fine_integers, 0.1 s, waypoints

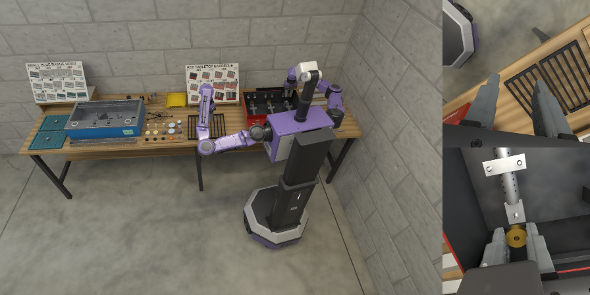R 620 -249 144, 0 0 -100, 19 98 0, 25. L 341 460 316, 0 0 -100, 82 57 0, 40. Base. Camera -873 691 1445, 63 -16 -76, -26 -97 0
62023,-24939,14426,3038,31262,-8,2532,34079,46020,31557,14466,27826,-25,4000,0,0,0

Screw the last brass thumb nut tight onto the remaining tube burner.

61996,-24955,14293,2989,31255,-37,2103,34069,46041,31542,14452,27845,-14,4000,11,0,-7
